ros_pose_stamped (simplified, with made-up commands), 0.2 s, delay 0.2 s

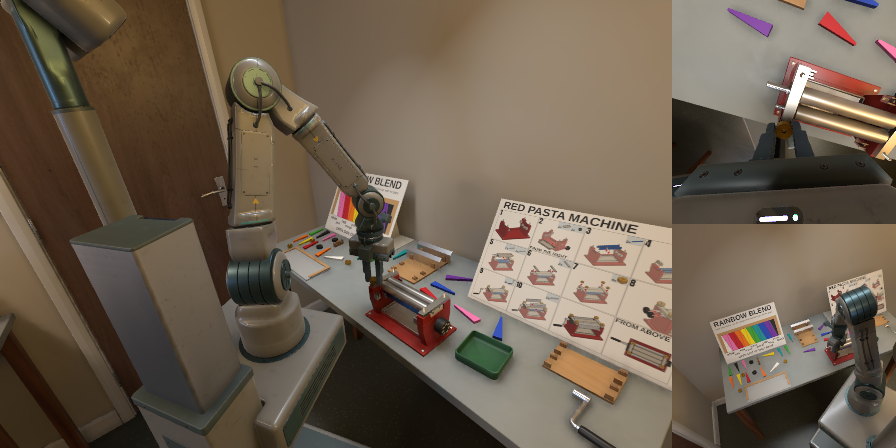R 305 -165 904, 0 1 -100, -14 -99 -1, 23. Base. Camera -368 -414 1371, 82 42 -38, 40 -91 -13
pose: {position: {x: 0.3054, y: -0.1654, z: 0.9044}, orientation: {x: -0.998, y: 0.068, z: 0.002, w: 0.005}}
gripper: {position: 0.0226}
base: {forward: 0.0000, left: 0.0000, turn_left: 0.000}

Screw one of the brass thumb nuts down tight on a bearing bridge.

pose: {position: {x: 0.3064, y: -0.1673, z: 0.9043}, orientation: {x: -1.000, y: -0.031, z: -0.002, w: 0.004}}
gripper: {position: 0.0325}
